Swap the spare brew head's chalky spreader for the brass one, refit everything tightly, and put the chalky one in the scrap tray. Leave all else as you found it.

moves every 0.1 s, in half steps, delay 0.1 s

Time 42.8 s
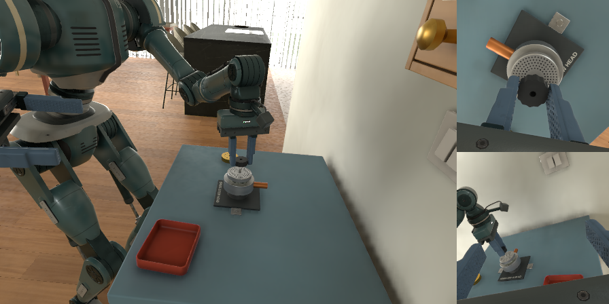C527 R453544342598507519517518403110e365589375 L516588401502600500402502478031e482560463

R527516526495498509500 L563482552504534475500e538504557
R546526543492496513500 L571484561503540471500
R562536557489494518500 L573484563503542471500
R569544563487494520500 L573484559502540473500
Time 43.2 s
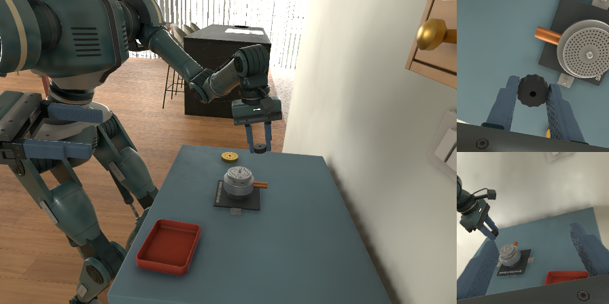C527 R460548349597515521519515403075e366590375 L529584412521598499402521504031e489561473

R572546567488494522500e531498481 L573482559504540473500
R572546569488492522500e545500478 L573482559503540471500
R575546571488492522500e555500477 L573482561503542471500
R574546569488494524500e563500479 L571482559501540471500
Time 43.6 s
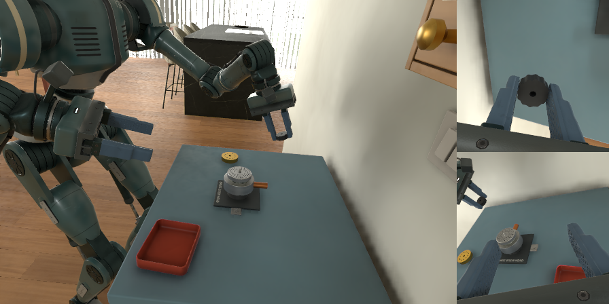C527 R476558364592532524523509403074e372589370 L545580425540591491415541533031e495561490

R574546569488494524500e576500483 L573480559501540471500
R572546569488492522500e582500492 L568482554504538473500
R572546569488492522500e587498502 L563484550504536473500
R574546569488492524500e593494509 L547486539501528480500
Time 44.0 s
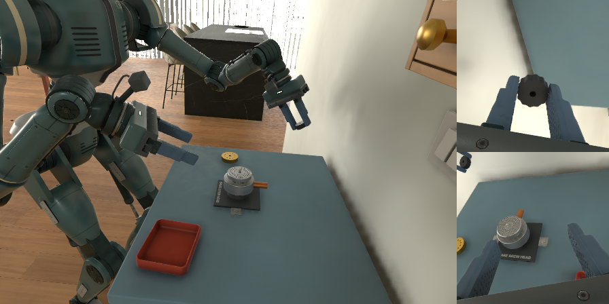C527 R491568379583549526527505404074e387589367 L560576437554581479438556555031e498560507

R572544569488494522500e592492515 L531490525500518488500
R569542563488494522500e586490520 L514496512501508494500
R562538559489494520500e579486523 L505500503
R546528545492494515500e558488521
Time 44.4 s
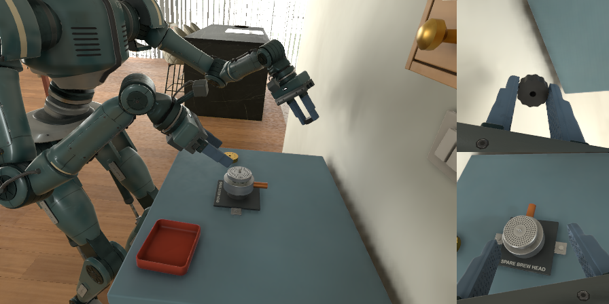C527 R507577393573564525531501405074e407588370 L566574442558577473450560562031e497559516

R532520531495496509500
R514510514499498504500
L500498500500502500500
R500498500500500500500
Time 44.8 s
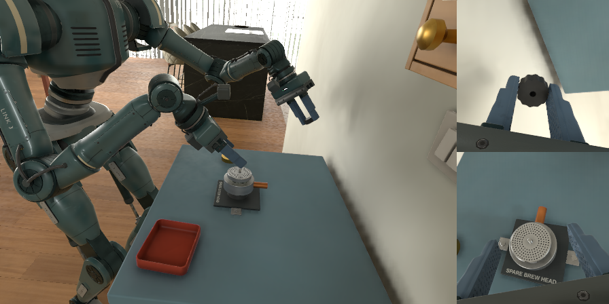C527 R512581399568569524534500406074e416586374 L566574442558577473450560562031e497559516

L500500500
R500500502500500500497
R505510505500500500497
R512520510
